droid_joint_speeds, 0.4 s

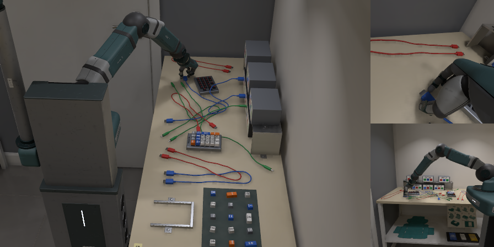R joints 30 58 77 10 35, 687 -320 17, 22 27 -94, 54 -84 -12, 14, tips 16 27 125, 16 66 126, 7 45 63. Torso joints 665. Base. Camera -1252 -421 1184, 80 4 -60, 5 -100 0

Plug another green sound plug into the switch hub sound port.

[0.00, -0.02, 0.01, 0.01, 0.00, 0.80, 0.000, 0.003, 0.002, 0.000, 0.000, 0.000, -0.002, -0.004, 0.021, 0.000, 0.000, 0.000, 0.000]
